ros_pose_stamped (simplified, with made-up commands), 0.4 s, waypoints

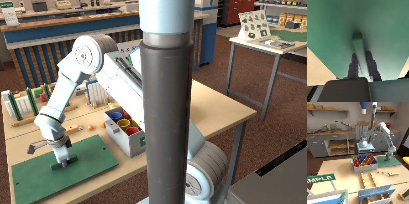R 513 276 36, 0 -1 -100, -100 -1 0, 17. Base. Camera -238 309 661, 74 -45 -50, -53 -85 -3
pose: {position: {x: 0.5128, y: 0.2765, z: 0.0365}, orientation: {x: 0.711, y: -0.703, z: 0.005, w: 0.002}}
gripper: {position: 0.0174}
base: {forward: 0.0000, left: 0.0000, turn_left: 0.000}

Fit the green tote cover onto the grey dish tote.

pose: {position: {x: 0.5122, y: 0.2715, z: 0.1517}, orientation: {x: 0.711, y: -0.704, z: 0.005, w: 0.001}}
gripper: {position: 0.0000}
